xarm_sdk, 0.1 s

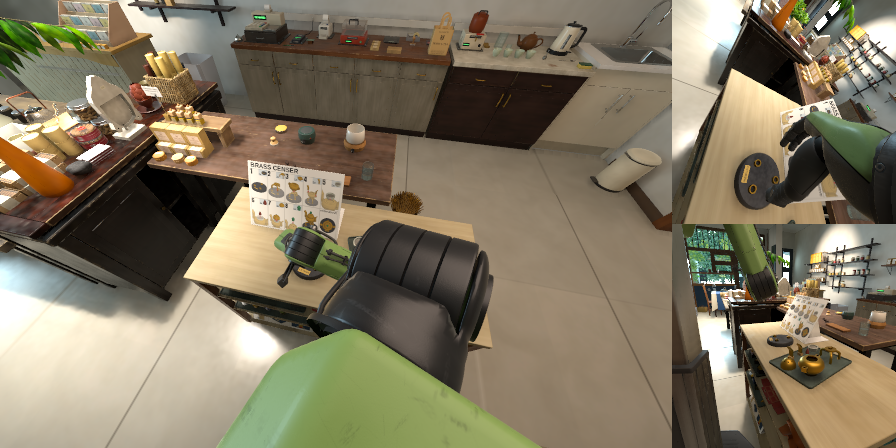R 360 -267 273, -7 -19 -98, 98 -17 -4, 64, tips 15 9 125, 23 87 126, 6 89 125, -10 40 65. Base. Head -58 54. Camera 89 -62 873, 31 -50 -81, -85 -53 0
arm.set_servo_cartesian([359.8, -267.3, 272.6, -177.9, 11.5, 80.4])
arm.set_gripper_position(569)
arm.move_thumb(15.1, 8.7, 124.9)
arm.move_index(23.4, 87.0, 125.9)
arm.move_middle(6.0, 88.9, 125.4)
arm.move_ring(-10.0, 40.1, 65.1)
base.move(0.0, 0.0, 0.0)
head.move(-58.0, 53.9)

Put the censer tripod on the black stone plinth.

arm.set_servo_cartesian([339.6, -313.3, 241.6, -178.6, 12.9, 74.3])
arm.set_gripper_position(624)
arm.move_thumb(15.1, 4.1, 124.3)
arm.move_index(24.2, 90.2, 125.3)
arm.move_middle(6.0, 89.6, 125.3)
arm.move_ring(-10.0, 40.3, 66.7)
head.move(-57.8, 54.0)
